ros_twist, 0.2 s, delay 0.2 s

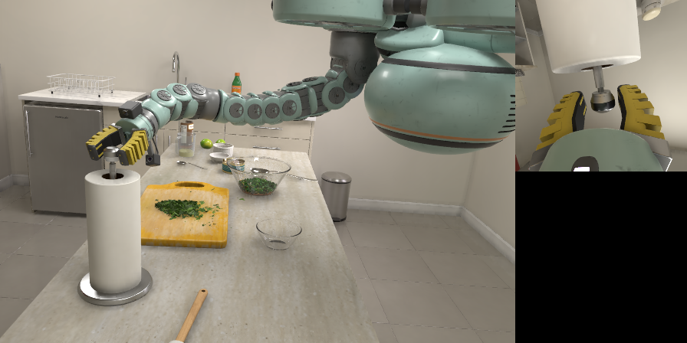R 326 638 282, -42 84 -34, -89 -45 1, 46. Camera -409 993 504, 67 -68 -29, -70 -71 7

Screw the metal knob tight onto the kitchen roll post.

twist: {linear: {x: -0.002, y: -0.003, z: -0.001}, angular: {x: 0.00, y: 0.00, z: 0.00}}
gripper: {position: 0.002}
